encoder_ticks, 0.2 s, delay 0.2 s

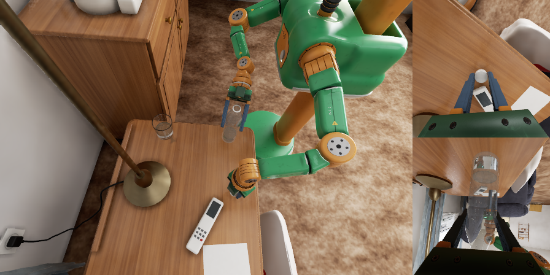R joints 67 2 -103 101 11 -28 60, 279 237 637, 16 90 -41, -98 18 0, 57. L joints -40 80 23 88 82 -72 35, 254 444 529, 0 0 -100, -65 76 0, 29. Torso joints 503. Camera 375 610 1235, -1 -47 -88, -100 -6 4
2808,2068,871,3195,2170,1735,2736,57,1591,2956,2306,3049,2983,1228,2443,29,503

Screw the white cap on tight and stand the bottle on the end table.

2806,2068,870,3193,2168,1736,2736,54,1615,2904,2575,3205,2955,912,2642,20,504
